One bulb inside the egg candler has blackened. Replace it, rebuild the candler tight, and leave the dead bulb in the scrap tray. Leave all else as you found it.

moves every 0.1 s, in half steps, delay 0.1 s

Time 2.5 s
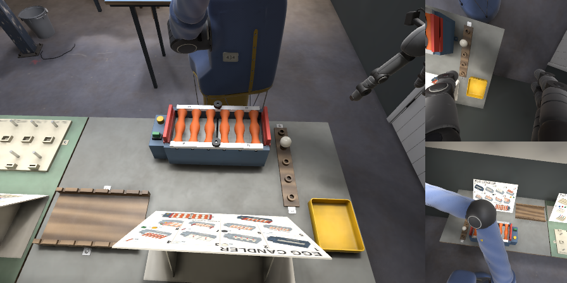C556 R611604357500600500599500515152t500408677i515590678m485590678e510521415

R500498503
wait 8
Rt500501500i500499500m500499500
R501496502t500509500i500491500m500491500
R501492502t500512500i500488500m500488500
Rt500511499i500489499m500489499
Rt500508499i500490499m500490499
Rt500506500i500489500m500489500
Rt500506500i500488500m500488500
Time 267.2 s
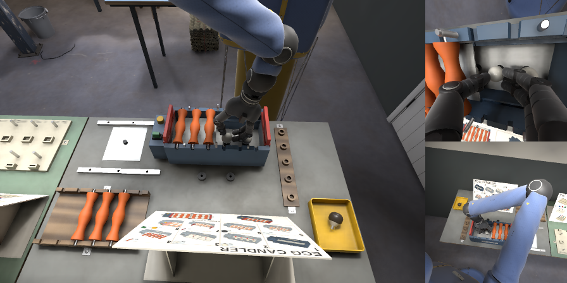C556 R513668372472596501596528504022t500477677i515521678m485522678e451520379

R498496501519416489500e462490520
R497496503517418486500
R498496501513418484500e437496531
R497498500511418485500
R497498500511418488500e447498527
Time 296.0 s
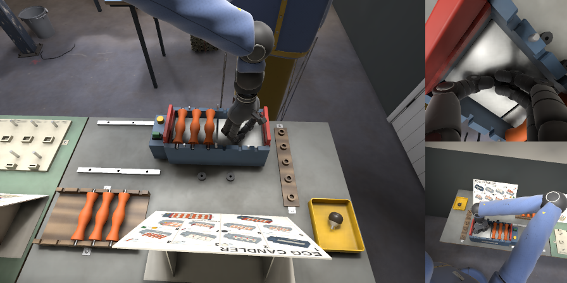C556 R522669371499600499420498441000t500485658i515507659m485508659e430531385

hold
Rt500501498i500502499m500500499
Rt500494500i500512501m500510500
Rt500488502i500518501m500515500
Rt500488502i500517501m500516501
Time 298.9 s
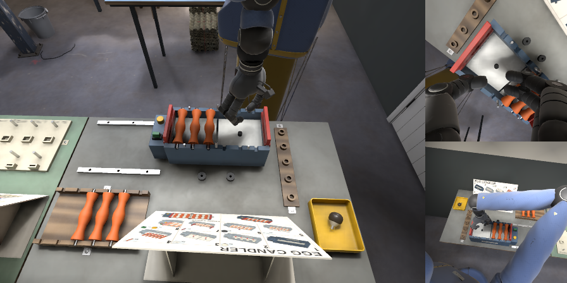C556 R522642371499600499420498441051t500463668i515536670m485537670e428511395

Rt500451510i500553509m500553509
hold
Rt500479497i500517498m500516498
Ri500505499m500505499
hold
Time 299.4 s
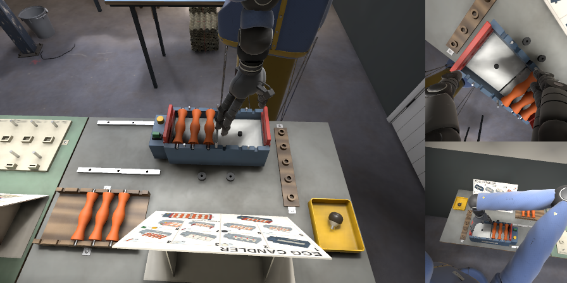C556 R522642371499600499420498441152t500409677i515591678m485590679e428511395

R500498500t500504500i500496500m500496500
R479498494500502500500t500512500i500488500m500488500
R457496487497506500500
R442496484497508500500t500509499i500490499m500491499e448502537
R436496484497508500500t500507499i500490499m500490499
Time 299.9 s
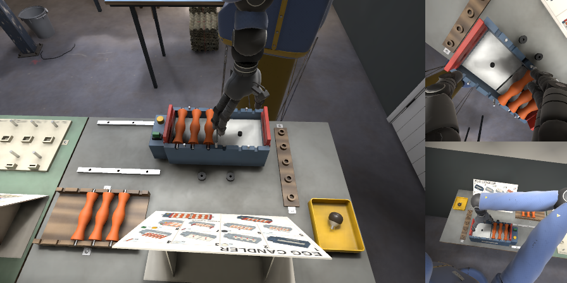C556 R516642369499600498418498443137t500420677i515579679m485579679e420511400

R436494481497508500500t500506500i500490500m500489500
R438494480498510501500t500506500i500489500m500489500
R436496481498510501500t500507500i500488500m500488500
R436496481496508501500t500507500i500489500m500489500
R436496481496508501500t500508500i500488500m500488500e456506544
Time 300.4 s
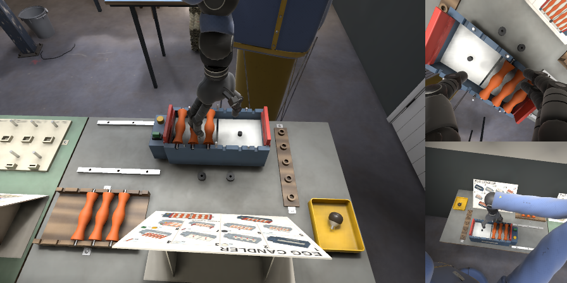C556 R495641363500600495413497451106t500432677i515560678m485560678e406513411

R436496481497510500500t500508500i500488500m500488500e460504542
R436494481497510500500t500509500i500488500m500488500
R436494481497508500500t500509500i500488500m500488500
R436496481497508503500t500509500i500488500m500488500
R436496481497508503500t500509500i500488500m500488500
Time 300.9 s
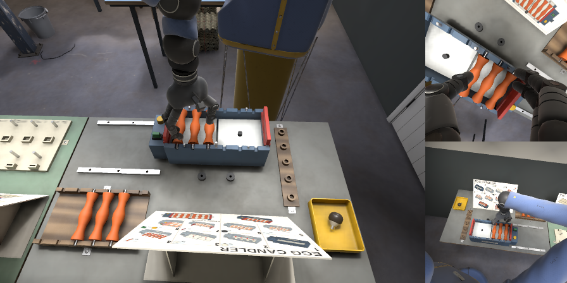C556 R476640358500600493409497458074t500445677i515542678m485542678e396515423

R436494481497510500500t500511500i500488500m500488500
R436494481497510500500t500512500i500488500m500488500
R435496482497508500500t500512500i500494500m500494500e472508538
R435496480496508501500t500512500i500495500m500495500
R438496477496510501500t500513500
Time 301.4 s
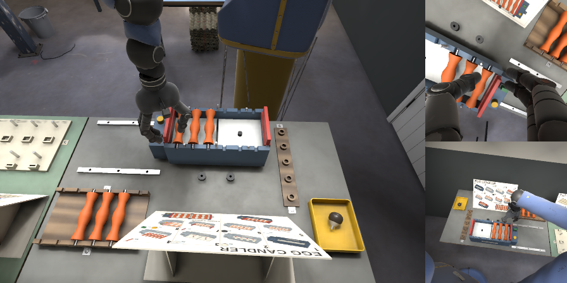C556 R459640353500600491406497465045t500461677i515528678m485528678e387517433

R439498476497510500500t500502499i500497499m500497499
R441500472497508500500t500504499i500495499m500495499
R441502469498508501500i500499500m500499500
R443504465498510501500t500507499i500497499m500497499
R446506462497510500500t500509498i500495499m500495499e493512504
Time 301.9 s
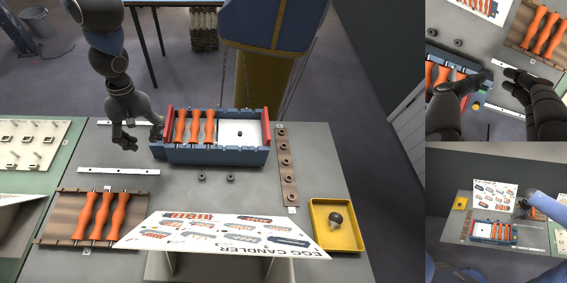C556 R440641343500599490403497475030t500471676i515524678m485524678e383521438

R449508459497510500500t500499500i500501500m500501500
R449508457497510500500t500499501i500504501m500504501
R452510454497508500500
R457512453498508501500
R460514450498510501500
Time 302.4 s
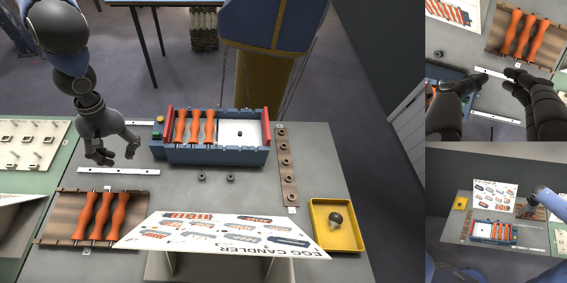C556 R427644332500599489402498482030t500473676i515525678m485525678e383525435

R463514448498510501500
R463514448497508500500
R463516448497508500500e515516468
R463516448498508501500
R464514446498510501500
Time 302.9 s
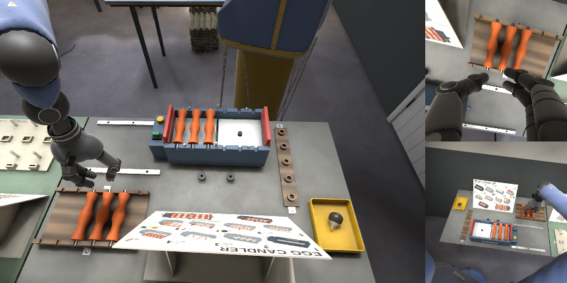C556 R414650316500599489400499491030t500473676i515526678m485526678e388529426

R464514446497510500500
R463516448499508498500
R463516448498508501500
R464518449498508501500
R465522451498508501500
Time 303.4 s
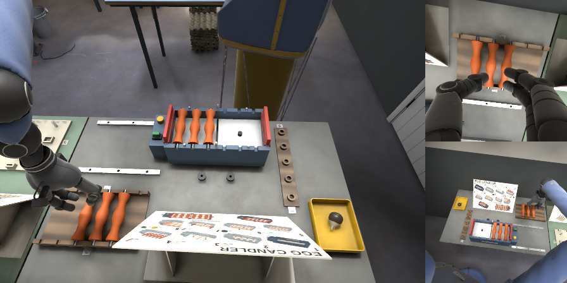C556 R404655303500599489400500499030t500473676i515526678m485526678e393535415

R469532455498508501500
R478544469498506501500
R487550482498504501500
R496540493
R501524502
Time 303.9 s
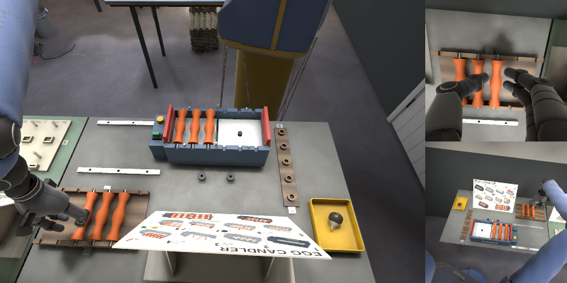C556 R397667293500599489400500504030t500473676i515526678m485526678e398544407

R503510503
hold
hold
hold
hold
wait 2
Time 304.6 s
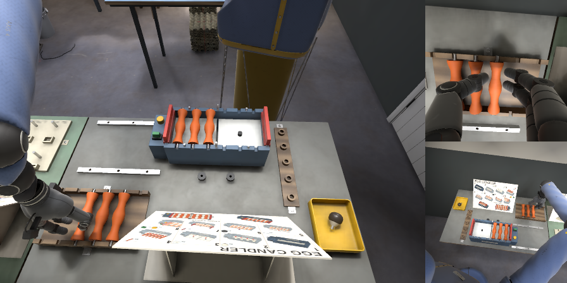C556 R397669293499599488400500504030t500473676i515526678m485526678e397545407

R503496503
hold
R503496503
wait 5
R501510502
R500526500
